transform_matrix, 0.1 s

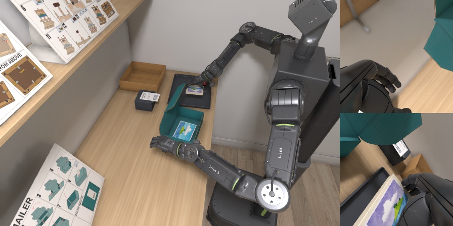R 510 -196 909, 10 -18 -98, 96 29 4, 81, tips 14 -21 98, 18 97 99, 3 96 103, -11 95 99, -24 89 85. L 492 352 981, 52 -9 -85, -84 14 -53, 36, tips 13 -15 104, 18 -64 106, 4 -63 105, -11 -64 102, -23 -66 92. Base. Camera 212 898 1763, 28 -67 -69, -92 -40 1
right matrix: -0.278 0.955 0.100 0.510 0.938 0.292 -0.184 -0.196 -0.205 0.042 -0.978 0.909; gripper: 0.081; thumb: 0.014 -0.021 0.098; index: 0.018 0.097 0.099; middle: 0.003 0.096 0.103; ring: -0.011 0.095 0.099; little: -0.024 0.089 0.085
left matrix: -0.170 -0.837 0.519 0.492 -0.985 0.143 -0.093 0.352 0.004 -0.528 -0.849 0.981; gripper: 0.036; thumb: 0.013 -0.015 0.104; index: 0.018 -0.064 0.106; middle: 0.004 -0.063 0.105; ring: -0.011 -0.064 0.102; little: -0.023 -0.066 0.092
base: 0.000 0.000 0.000

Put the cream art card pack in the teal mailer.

right matrix: -0.432 0.893 0.124 0.482 0.879 0.448 -0.166 -0.165 -0.204 0.037 -0.978 0.919; thumb: 0.009 -0.005 0.103; index: 0.018 0.081 0.104; middle: 0.004 0.080 0.105; ring: -0.010 0.083 0.103
left matrix: -0.170 -0.838 0.519 0.492 -0.985 0.143 -0.092 0.352 0.003 -0.527 -0.850 0.981; thumb: 0.013 -0.014 0.104; index: 0.018 -0.064 0.105
